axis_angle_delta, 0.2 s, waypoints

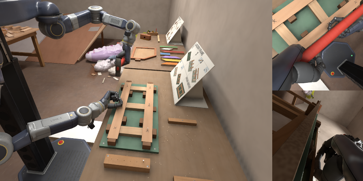R 479 63 53, 91 38 -16, -37 93 8, 0, tips 18 40 107, 20 50 108, 6 44 66, -10 42 59, -22 40 54. L 400 222 188, -80 -21 -56, -60 28 75, 0, tips 35 -65 102, 21 -42 64, 5 -40 64, -10 -37 60, -22 -34 57. Base. Camera 604 -616 573, -7 83 -55, 99 10 3

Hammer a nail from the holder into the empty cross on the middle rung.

right position: 0.0 0.0 -0.4; rotation: -0.87 0.49 0.01 0.2; thumb: 0.0 0.3 -0.1; index: 0.1 -0.4 -0.2; middle: 0.0 0.0 0.1; ring: 0.0 0.0 -0.1; little: 0.0 0.0 0.0
left position: 0.1 0.0 0.1; rotation: -0.91 -0.41 -0.01 1.0; thumb: 0.0 -0.1 0.0; index: 0.0 -0.1 -0.4; middle: 0.0 -0.1 -0.2; ring: -0.1 -0.7 -0.8; little: -0.1 -0.7 -0.9
base: 0.0 0.0 0.0
